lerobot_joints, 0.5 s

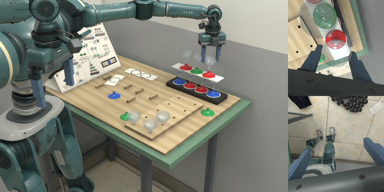R joints -10 126 36 122 -49 88 -134, 319 -267 416, 0 0 -100, 0 -100 0, 110. L joints 90 54 -98 36 -83 85 -75, 529 577 201, 0 0 -100, 84 55 0, 55. Torso joints 502. Base. Camera 804 -887 807, -33 81 -48, 93 37 -1
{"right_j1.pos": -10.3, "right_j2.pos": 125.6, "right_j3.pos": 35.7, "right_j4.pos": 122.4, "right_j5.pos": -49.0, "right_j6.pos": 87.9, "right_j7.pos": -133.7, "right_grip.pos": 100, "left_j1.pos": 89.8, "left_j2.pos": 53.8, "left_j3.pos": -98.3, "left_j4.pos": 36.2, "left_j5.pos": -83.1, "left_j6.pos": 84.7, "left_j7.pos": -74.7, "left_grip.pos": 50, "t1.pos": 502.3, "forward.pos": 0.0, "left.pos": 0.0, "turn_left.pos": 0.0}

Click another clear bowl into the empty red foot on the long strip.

{"right_j1.pos": -10.4, "right_j2.pos": 125.6, "right_j3.pos": 35.7, "right_j4.pos": 122.4, "right_j5.pos": -49.0, "right_j6.pos": 87.8, "right_j7.pos": -133.7, "right_grip.pos": 100, "left_j1.pos": 89.4, "left_j2.pos": 53.6, "left_j3.pos": -98.2, "left_j4.pos": 35.9, "left_j5.pos": -83.0, "left_j6.pos": 84.4, "left_j7.pos": -74.8, "left_grip.pos": 67, "t1.pos": 502.3, "forward.pos": 0.0, "left.pos": 0.0, "turn_left.pos": 0.0}
